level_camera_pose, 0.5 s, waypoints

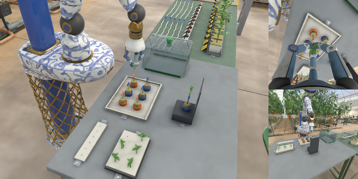R 15 584 869, -1 100 0, 94 1 -35, 0, tips 0 -10 145, 7 4 145, -6 3 144. Base. Camera 719, 2 65 76, 100 -3 0
R504646467499600500594501465000t500500500i500500500m500500500 B500500500

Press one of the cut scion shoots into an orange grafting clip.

R504647467499600500594501465000t500501499i498498499m501499500
